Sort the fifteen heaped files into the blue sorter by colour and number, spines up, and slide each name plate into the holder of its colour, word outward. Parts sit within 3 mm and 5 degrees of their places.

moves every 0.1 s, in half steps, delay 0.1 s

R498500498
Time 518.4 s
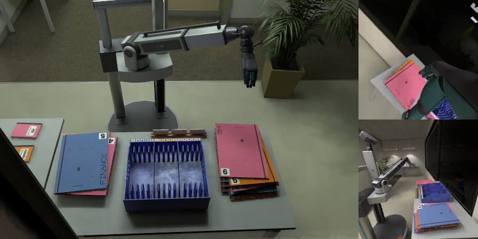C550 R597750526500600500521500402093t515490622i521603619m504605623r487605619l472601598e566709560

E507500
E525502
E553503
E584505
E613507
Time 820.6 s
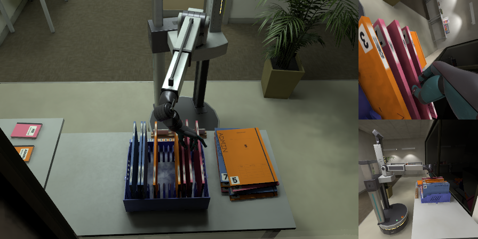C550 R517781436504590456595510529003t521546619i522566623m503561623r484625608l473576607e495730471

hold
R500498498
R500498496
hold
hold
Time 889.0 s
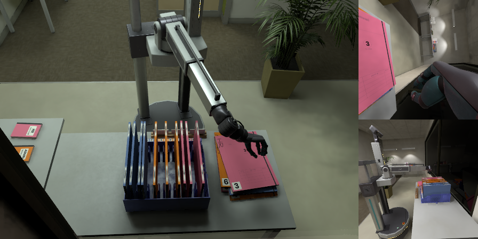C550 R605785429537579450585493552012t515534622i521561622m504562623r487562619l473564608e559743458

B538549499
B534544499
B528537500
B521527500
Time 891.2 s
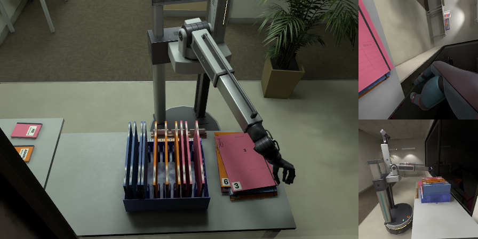C550 R626808405499585447596515522020t515530622i521565623m504565623r487566619l472568608e591755445

R482556474500524520500
R489532487501514510500
R494510495500506504500
hold
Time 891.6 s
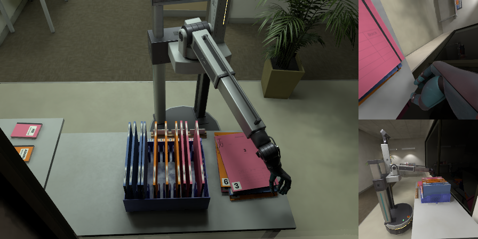C550 R623816401485584448596524511020t515530622i521565623m504565623r487566619l472568608e595760443

hold
hold
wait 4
B497502500
B488505500
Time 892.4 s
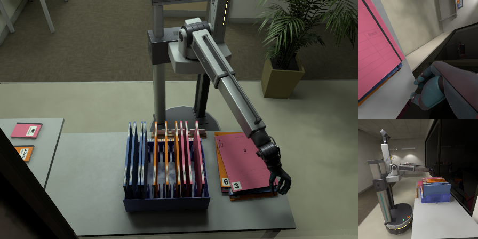C550 R623816402485584448596524511020t515530622i521565623m504565623r487566619l472568608e595760444

B476510500
B464515500
B454519500
R502498502 B446522500
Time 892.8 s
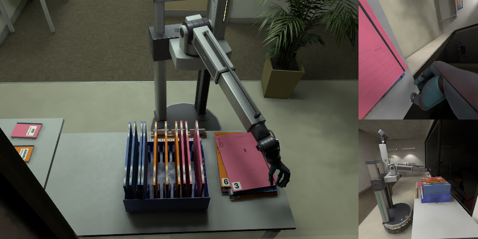C550 R626816417485584448596524511020t515530622i521565623m504565623r487566619l472568608e597760459

B442524500
B441525500
B443524500
B449521500
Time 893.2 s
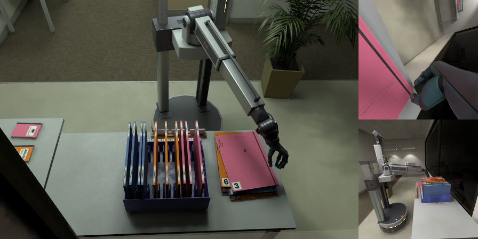C550 R630816443485584448596524511020t515530622i521565623m504565623r487566619l472568608e602760484

B458517500
B470512500
B482507500
hold
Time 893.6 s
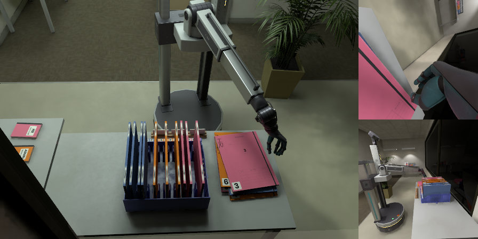C550 R632816457485584448596524511020t515530622i521565623m504565623r487566619l472568608e604760498

hold
hold
hold
hold
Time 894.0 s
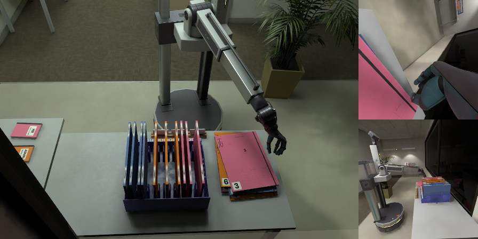C550 R632816457485584448596524511020t515530622i521565623m504565623r487566619l472568608e604760499

R498500498
hold
hold
hold
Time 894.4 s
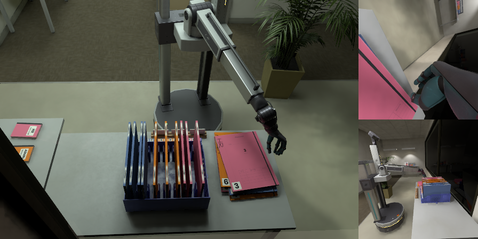C550 R632816457485584448596524511020t515530622i521565623m504565623r487566619l472568608e604760499

R498520500
R498542502t500497500i500503500m500503500r500503500l500503500
R500554502i500503500
R498550500
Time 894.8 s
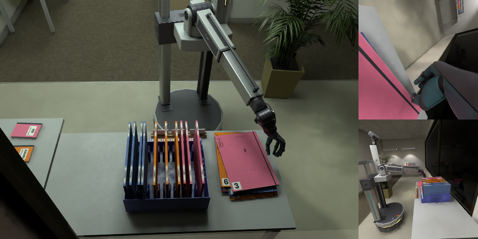C550 R632823457485584448596524511024t515528622i521567623m504568623r487568619l472570608e604767499

R482540498
R466528495
R452512493
R445504491
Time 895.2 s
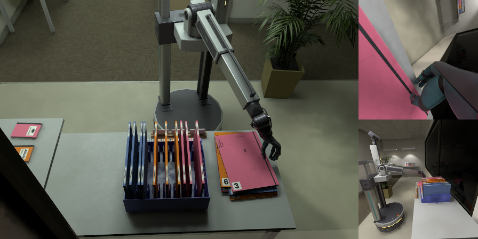C550 R627830456485584448596524511026t514527622i521569623m504568623r487569619l472570608e599772498

R441500490
R447502489
R467502493
Ri500497500
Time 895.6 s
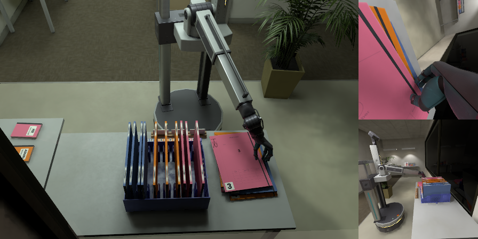C550 R617830455485584448596524511027t514527622i521570623m504568623r487569619l472570608e590772497

R498500500
Ri500496499
R494502497
R475502494
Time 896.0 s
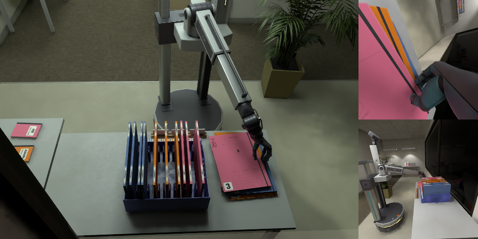C550 R616830455485584448596524511027t514527622i521569623m504568623r487569619l472570608e590772497

R458496494
R474476502500504496500
R499458514497508490500
R507464531492520477500i500499500
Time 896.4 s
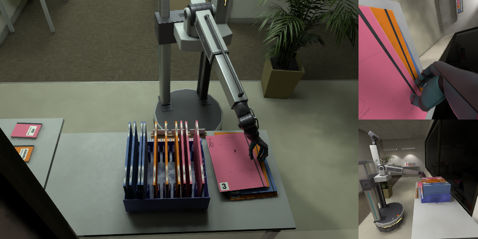C550 R612825455486584448597521508025t514527622i521566622m504568623r487569619l472570608e585769499

R498482546489530465500i500501501
R483494553490534459500
R471496555488536459500i500501500
R457496554488536459500
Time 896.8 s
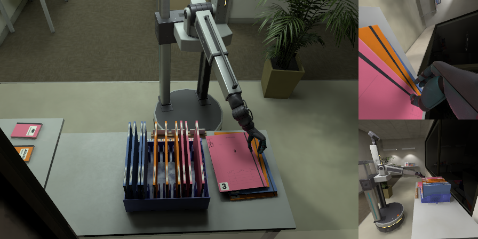C550 R610822466496582443599494484026t514527622i521567623m504568623r487569619l472570608e577773518

R443496553488536459500
R431498552488536457500i500501500
R425498553488536459500
R419498552488538459500
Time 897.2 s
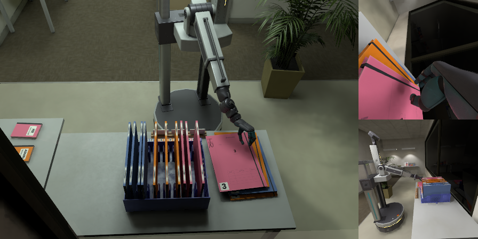C550 R597821477505577436585463462026t514527622i521568623m504568623r487569619l472570608e564780539

R419500552488538459500
R419500550488538459500
R421500551488536459500
R419498550488538459500
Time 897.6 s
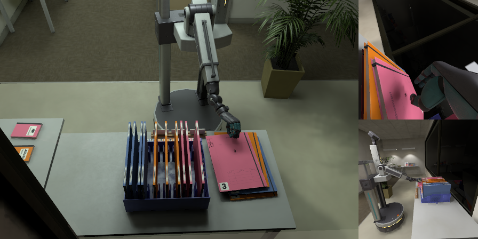C550 R581820488509569428557437447026t514527622i521568623m504568623r487569619l472570608e554788558

R419498550488538461500
R419498550488538461500
R421498549488538461500
R434500542491532465500
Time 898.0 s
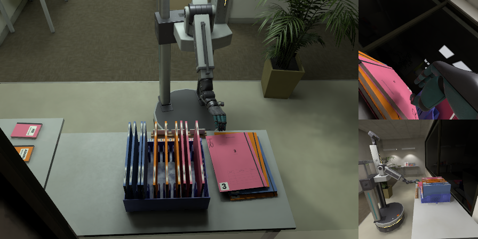C550 R565819499508560420521421443026t514527622i521568623m504568623r487569619l472570608e549795573

R447500533493526473500
R468500517495516485500
hold
hold
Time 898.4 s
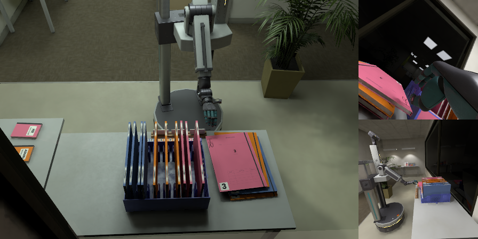C550 R558819504506556417504417444026t514527622i521568623m504568623r487569619l472570608e548797578

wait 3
R500502498
R502502498
hold
hold
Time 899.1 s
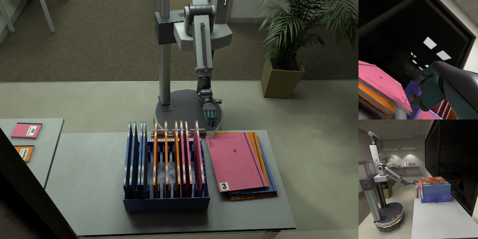C550 R558819504505556417504417444026t514527622i521568623m504568623r487569619l472570608e548797578

hold
R504494484503488510500t501497500i500502500m500502500r500503500l500503500
R507486469504476522500t501494500i500506500m500506500r500506500l500506500
R508482459507466531500t500494500i500506500m500506500r500507500l500506500
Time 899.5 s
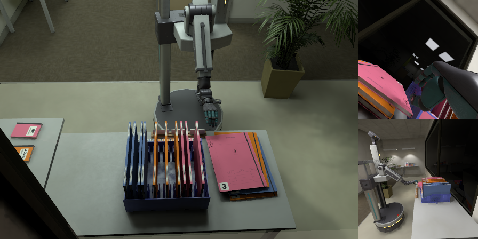C550 R559817501507558419515419444031t515525622i521570623m504571623r487571619l472573608e546795575

R511480453509460537500i500505500
R511478451508456539500
R511476449508456539500
R509478449508458539500
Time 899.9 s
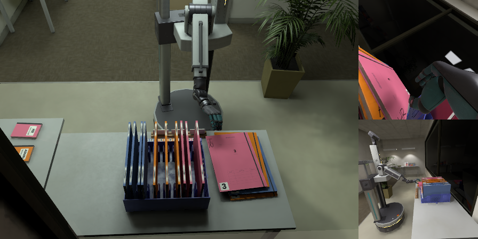C550 R562813492514565426551431449039t515521622i521575623m504575623r487576619l472577607e538785562

R511478449508458541500
R511478449508456541500
R511478449510456539500
R513478449510458539500
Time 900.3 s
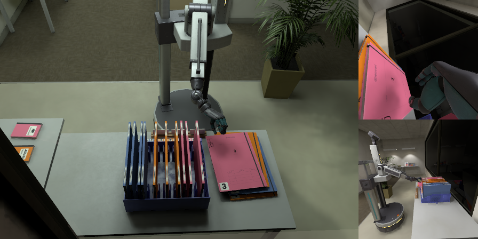C550 R564809481515574434582454467039t515521622i521575623m504575623r487576619l472577607e533773543

R513476451510458539500
R513476451508458539500
R513478451508458539500
R512480457507464533500
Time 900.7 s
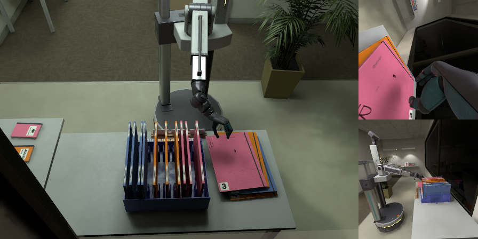C550 R567805472512582444598481493039t515521622i521575623m504575623r487576619l472577607e534761523

R509484465505472527500
R506492480505484515500
hold
hold
